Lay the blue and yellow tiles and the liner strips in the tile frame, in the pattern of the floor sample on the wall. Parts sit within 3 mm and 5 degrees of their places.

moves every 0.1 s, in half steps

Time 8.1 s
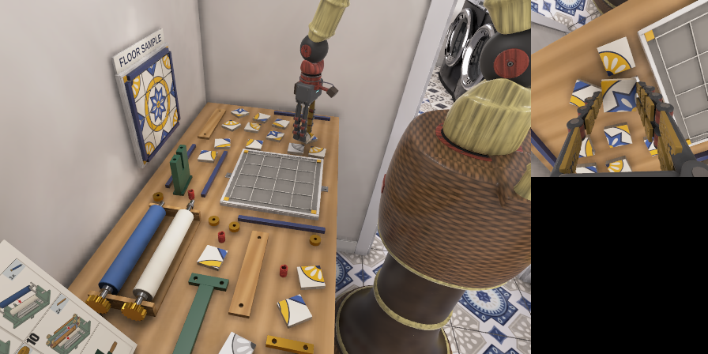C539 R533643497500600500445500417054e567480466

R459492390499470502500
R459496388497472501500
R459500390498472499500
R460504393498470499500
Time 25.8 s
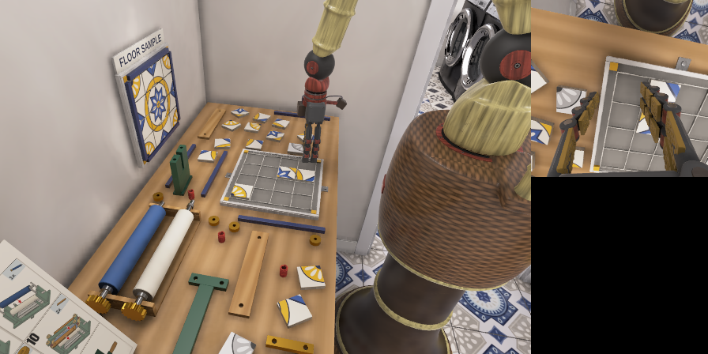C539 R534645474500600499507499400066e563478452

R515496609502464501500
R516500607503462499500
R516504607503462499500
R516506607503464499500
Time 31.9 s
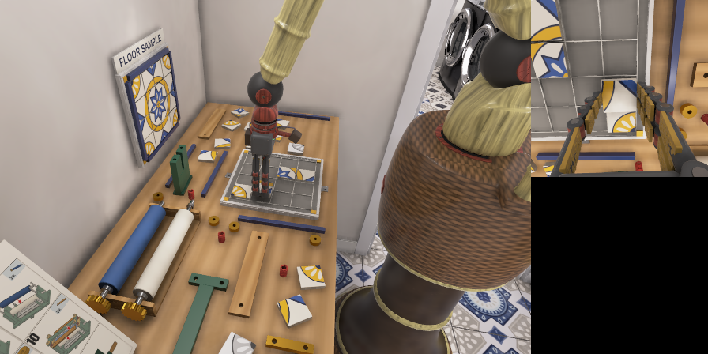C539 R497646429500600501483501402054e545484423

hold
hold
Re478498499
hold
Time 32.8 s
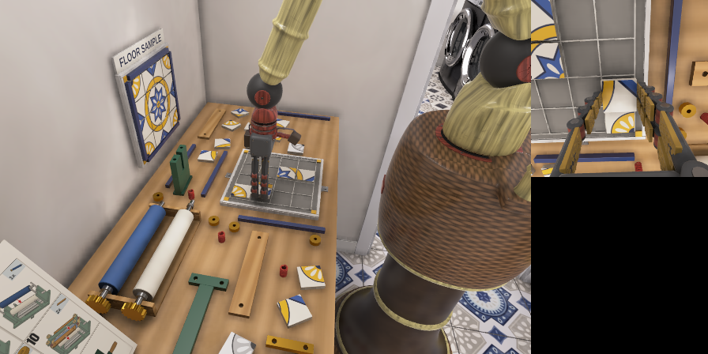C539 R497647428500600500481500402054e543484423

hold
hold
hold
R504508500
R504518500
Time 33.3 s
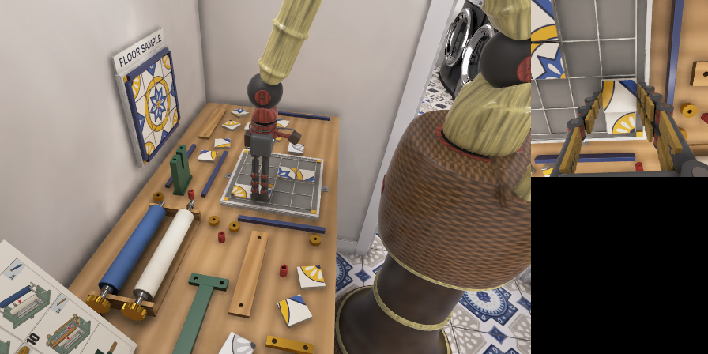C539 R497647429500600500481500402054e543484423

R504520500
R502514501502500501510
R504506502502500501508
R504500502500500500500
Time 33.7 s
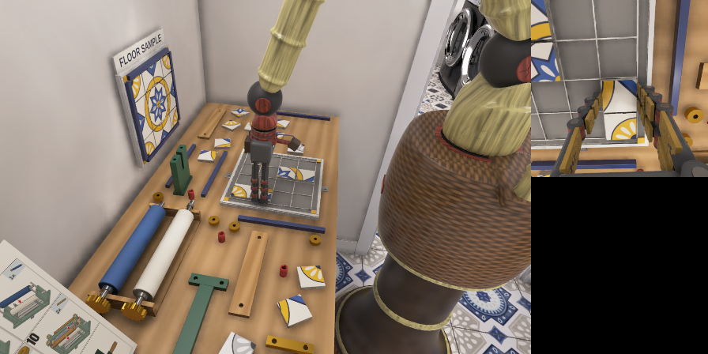C539 R497651429500600500481500402054e541487423

hold
hold
hold
R502496501
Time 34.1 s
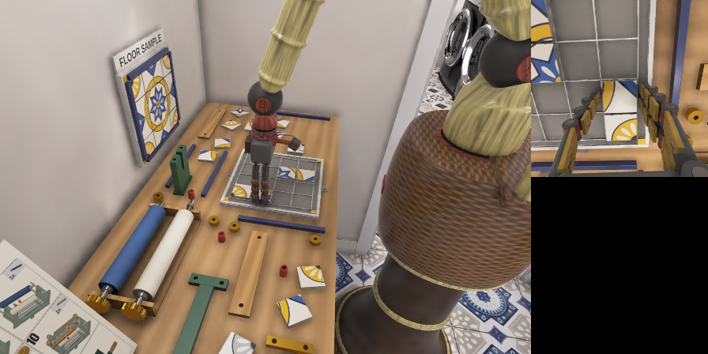C539 R497651429500600500481500402062e541487423

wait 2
R502488501
R505478498500500500503
R510470483500498500500
R520470463500496500500
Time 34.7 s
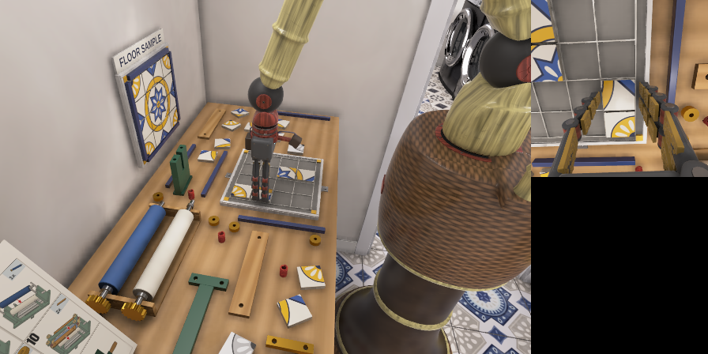C539 R498648427500600500482500402062e543484422

R530474437500492500500
R537478416500488500500
R542484405500488500500
R544488401498488499500
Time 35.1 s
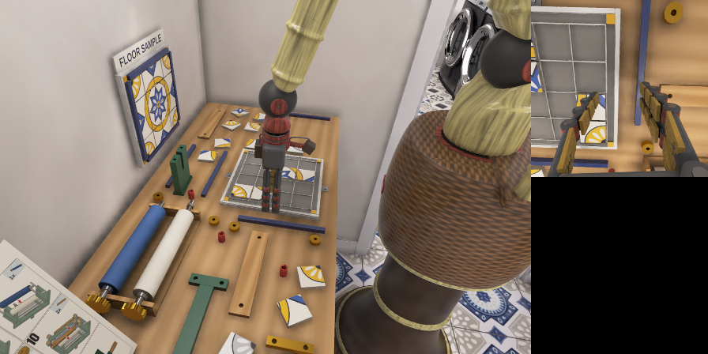C539 R505644411500600501489501401065e548479411

R546492402498488499500
R545494404498486499500
R543498403497486501500
R544502401498488499500
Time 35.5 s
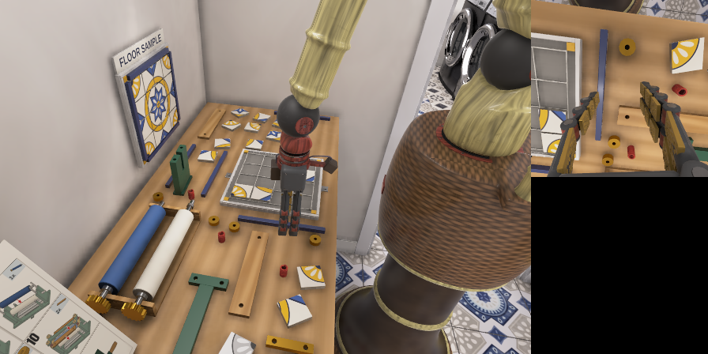C539 R514643390499600501499501400065e552477398

R544504401498488499500
R543508403498488499500
R541514411497488501500
R536520424498490499500
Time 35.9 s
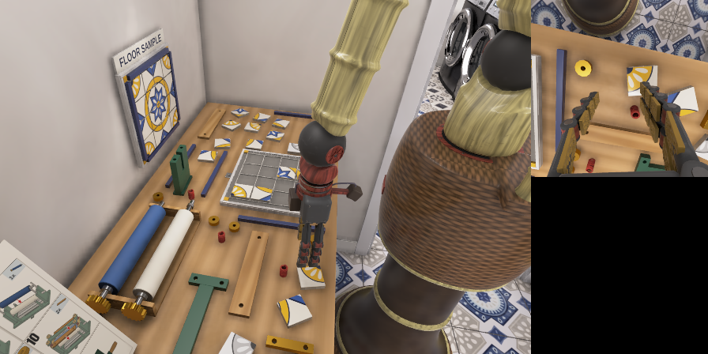C539 R522646369499600501507501400065e556479384

R524524449498494499500
R513522473
R506512492
R503502499
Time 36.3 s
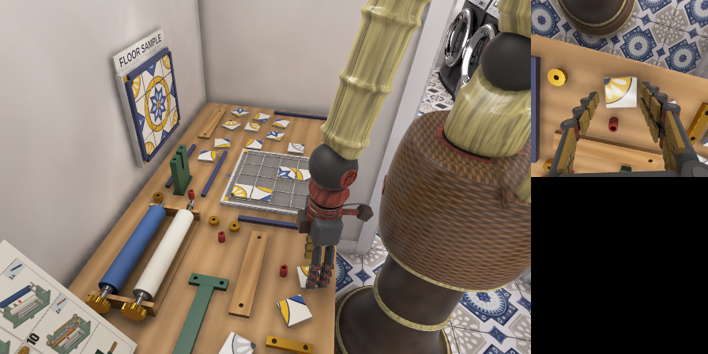C539 R525650362500600501510501401065e556482378

hold
hold
hold
hold
R502498501
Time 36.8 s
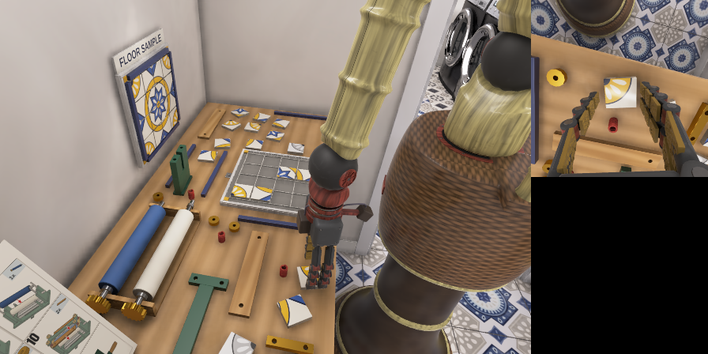C539 R525651362500600500510501401065e556482378

R502498501
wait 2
R501506498
R502516496
R503518499
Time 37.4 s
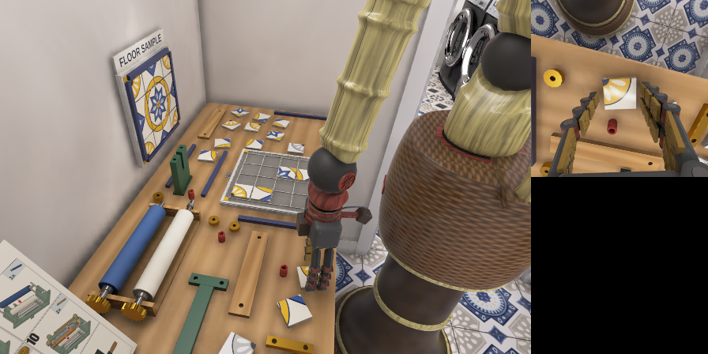C539 R525653361500600501510501400065e555484377

R500512500500500500480
R502506501
hold
hold
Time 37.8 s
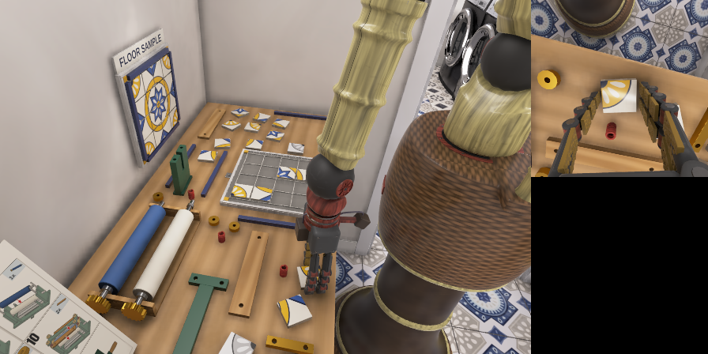C539 R525655361500600501510501400062e553486376

hold
hold
hold
hold
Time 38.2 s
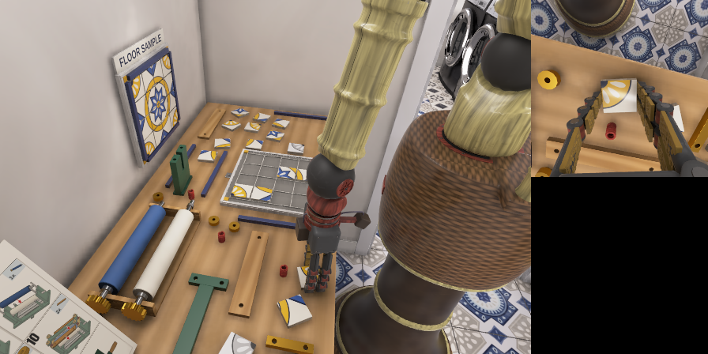C539 R525655361500600501510501400054e553486376

R502494501
R502486501
R503474504499502502500
R504462515499512502500
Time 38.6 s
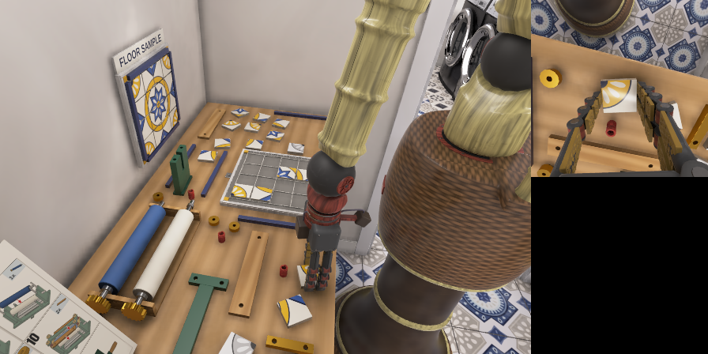C539 R525653361500600500509500400054e555484377

R504456530500526500500
R502458552500544500500
R501464569500558500500
R501472578500564500500
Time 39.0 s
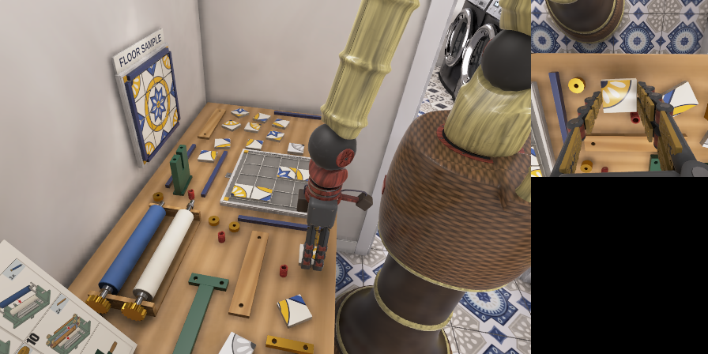C539 R525645371499600500480500402054e558477385

R503478579501568498500
R503484579501568498500
R503488579502568501500
R503492579502568501500
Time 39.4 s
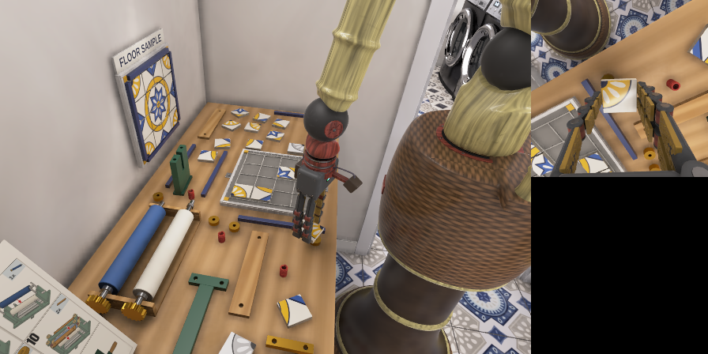C539 R525642388500600499436499423054e558474397

R505494580503568499500
R503496579503568499500
R502498580502568501500
R502502580502568501500
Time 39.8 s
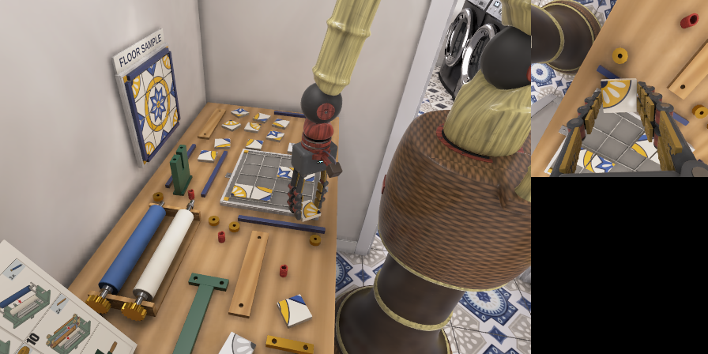C539 R525641404500600499407500463054e558473408

R505506580502568501500
R504512572502564501500
R504516563502556501500
R501518545503538499500
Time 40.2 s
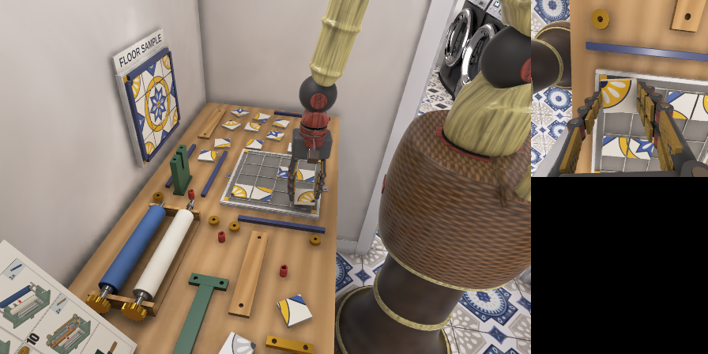C539 R525644419500600500400500508054e556475418

R503518528503522499500
R503512512500510500500
hold
hold
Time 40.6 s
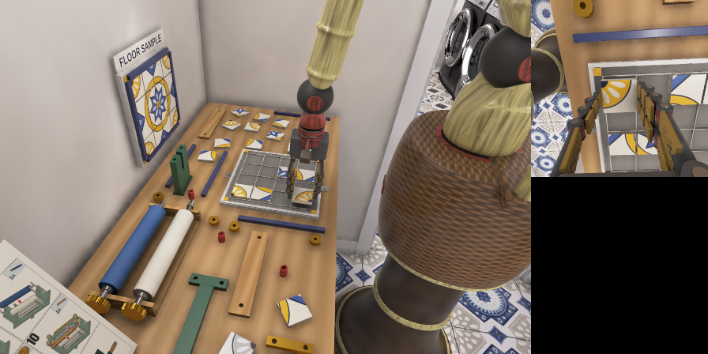C539 R525647423500600500402500519054e554477420

R502496501
R502500501
R500510500
R500520500
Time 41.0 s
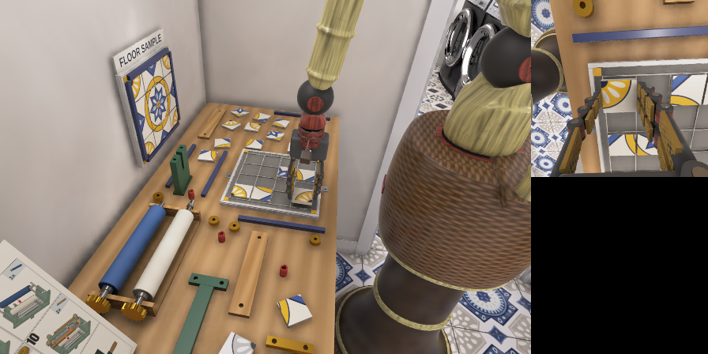C539 R525648423500600500402500518054e553478420

R500520500
R502514501500500500510
R502504501502500501508
hold
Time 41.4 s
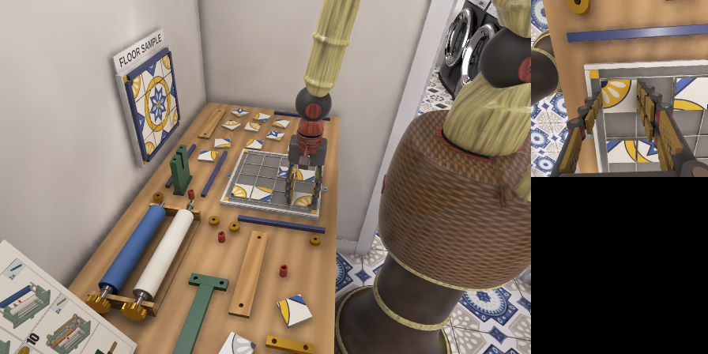C539 R525652423500600500402500518054e551481420

hold
hold
hold
hold
hold
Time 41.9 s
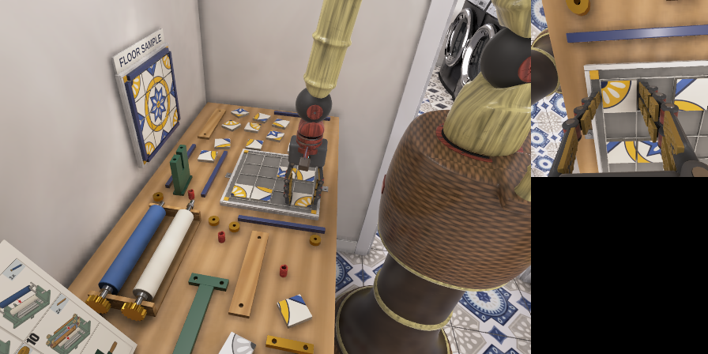C539 R525652423500600501402500518062e550481420

R502488501
R501480498499500502504
R500472482499496502500
R498468462500492500500
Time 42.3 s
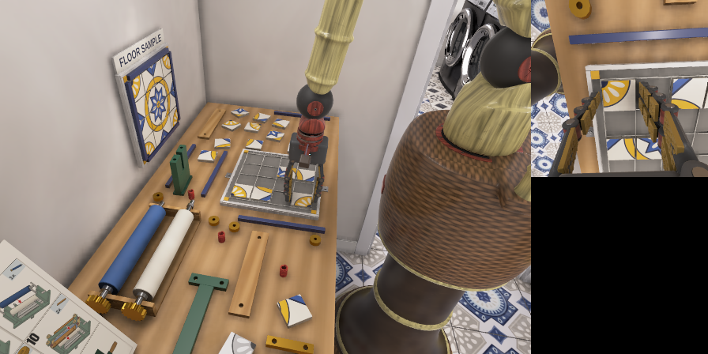C539 R524649421499600500402499517062e553479419

R494470433500486500500
R490478412498482499500
R489484400498478499500
R488486397498478499500
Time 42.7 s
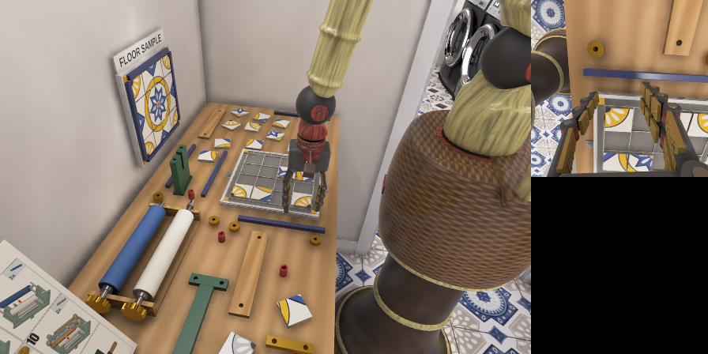C539 R522644404500600501400500505066e555476407

R489488396500478500500
R489492396498478499500
R490496394497478501500
R487498395497478501500
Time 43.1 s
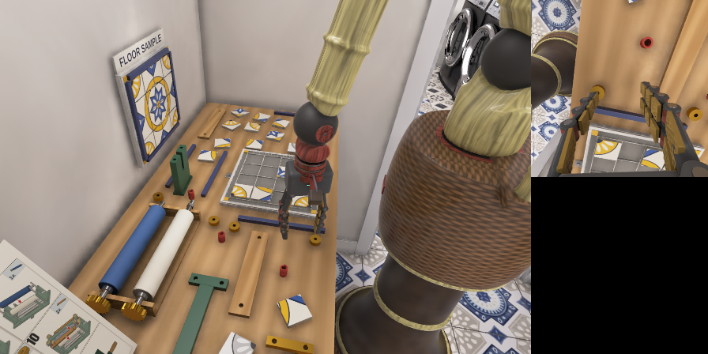C539 R520643385500600501400500491066e556476392

R487500395498478499500
R487502395498478499500
R490508394498478499500
R489510396497478501500
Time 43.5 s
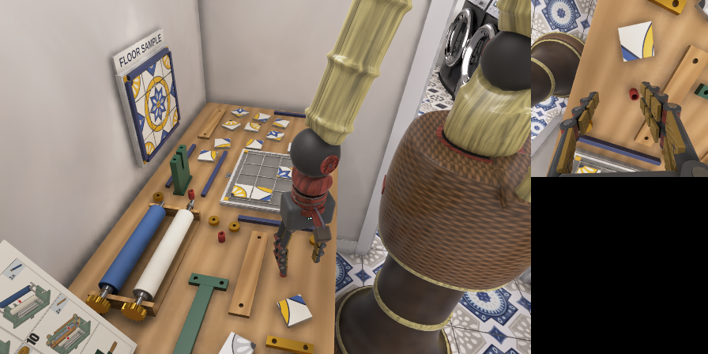C539 R517644362500600501403500475066e556480379

R489518405497480501500
R491522421497484501500
R494524446498490499500
R497522472497494501500
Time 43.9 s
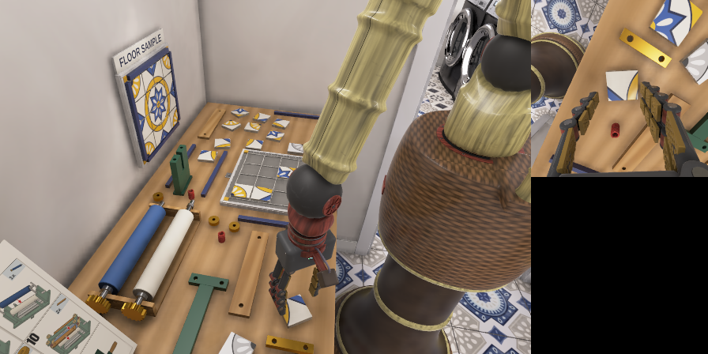C539 R515649342500600501408500462066e555486368

R502512492
Re482506492
R502496501498500499500
hold
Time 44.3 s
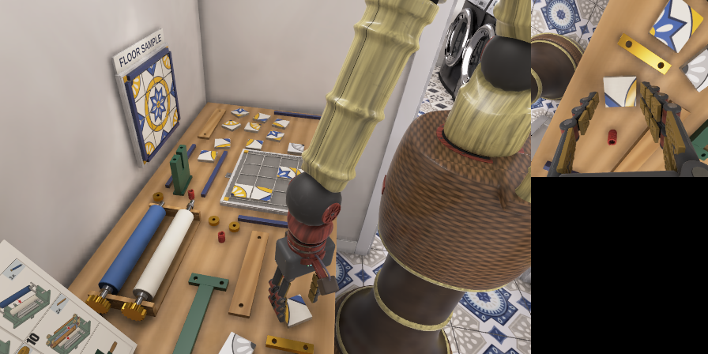C539 R515650341499600500408500461066e554488367

hold
R501506498
R499514497499502502500
R500518500
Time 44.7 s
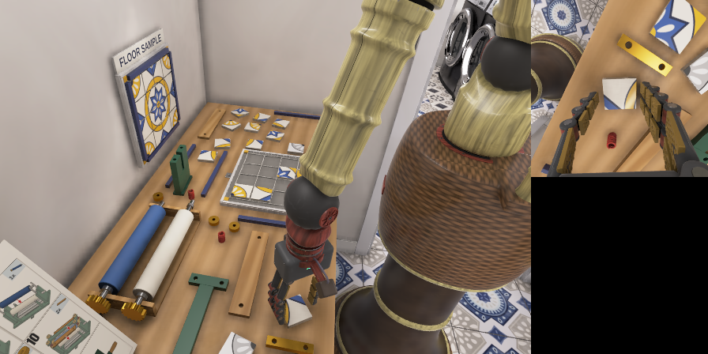C539 R514653341500600500408500461066e553489366

R502512501500500500479
R504506502
hold
R502496501
